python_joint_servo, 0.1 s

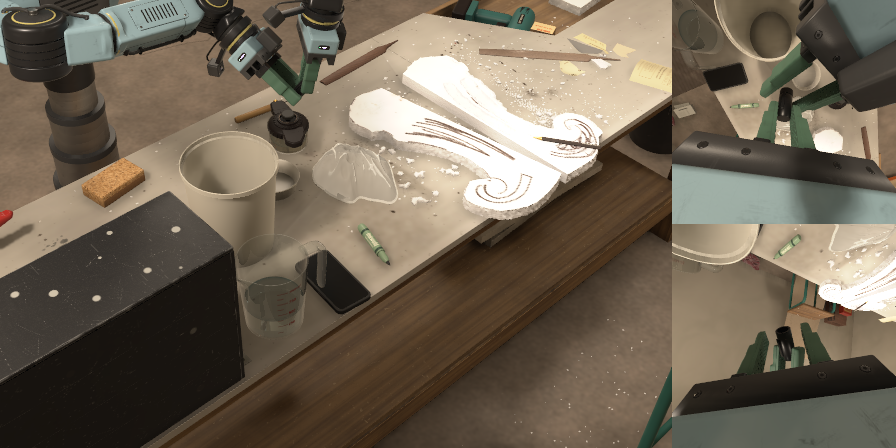R joints 96 -5 -97 87 -138 69 -118, 519 177 1046, 75 30 -58, -55 78 -31, 46. L joints 104 32 -96 70 -69 95 -82, 528 192 1067, -12 -15 -98, -85 52 3, 18. Torso joints 276. Camera 1531 -655 1975, -53 49 -69, 67 75 1
right.servo_j([1.673, -0.087, -1.698, 1.512, -2.410, 1.200, -2.068])
right.gripper.move(0.046)
left.servo_j([1.811, 0.552, -1.679, 1.226, -1.196, 1.659, -1.429])
left.gripper.move(0.018)
torso.move(0.276)

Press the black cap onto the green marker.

right.servo_j([1.672, -0.087, -1.699, 1.512, -2.411, 1.199, -2.068])
left.gripper.move(0.000)
